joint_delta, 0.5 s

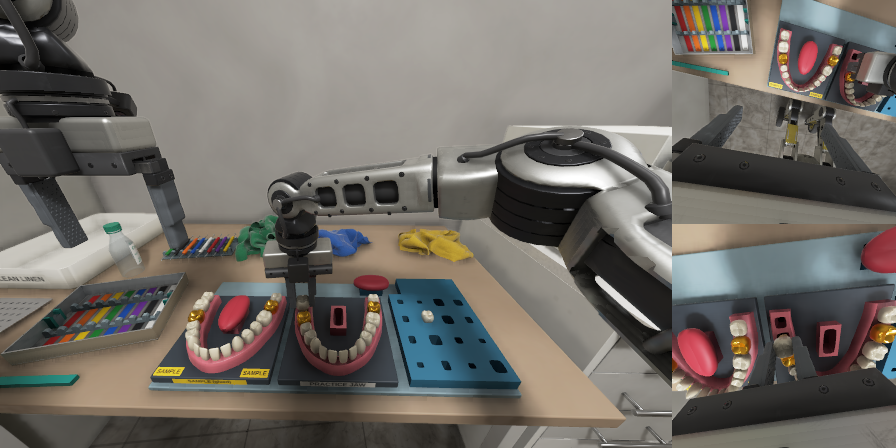R joints 110 -3 -110 71 -64 78 60, 455 69 79, 0 1 -100, 13 -99 -1, 24. L joints 139 54 -103 106 -55 108 -126, 352 244 273, 0 0 -100, 0 -100 0, 110. Torso joints 228. Base. Camera 132 1 395, 90 1 -43, 1 -100 0

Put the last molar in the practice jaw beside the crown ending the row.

R471491483493485480500476 L498499499497499500498500
